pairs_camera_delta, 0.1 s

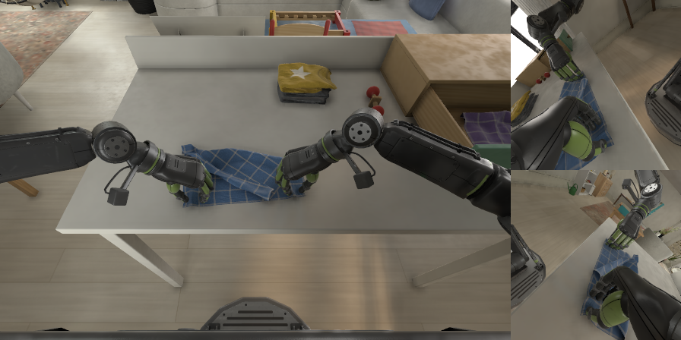R 98 48 598, 0 58 82, -100 3 -2, 17, tips 15 29 125, 21 61 126, 4 62 125, -12 62 122, -27 64 109. L -149 68 584, 0 59 81, -100 8 -6, 24, tips 15 -25 125, 21 -66 125, 4 -63 126, -12 -63 121, -28 -64 109. Base. Head 0 54. Camera 1378, 0 -59 -81

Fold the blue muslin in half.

R: position x=-1 y=+2 z=+3 rotation rx=-0.1 ry=+0.3 rz=-0.2 grip=-12 thumb thumb_x=+0 thumb_y=+7 thumb_z=-1 index index_x=+0 index_y=-8 index_z=-1 middle middle_x=+0 middle_y=-5 middle_z=+0 ring ring_x=+0 ring_y=-5 ring_z=+0 little little_x=+0 little_y=-5 little_z=+0 | L: position x=+3 y=+2 z=+2 rotation rx=-0.1 ry=+0.1 rz=+0.0 grip=-11 thumb thumb_x=+0 thumb_y=-7 thumb_z=+0 index index_x=+0 index_y=+4 index_z=+1 middle middle_x=+0 middle_y=+5 middle_z=+0 ring ring_x=+0 ring_y=+5 ring_z=+0 little little_x=+0 little_y=+5 little_z=+0 | base forward=+0 left=+0 turn_left=+0.0
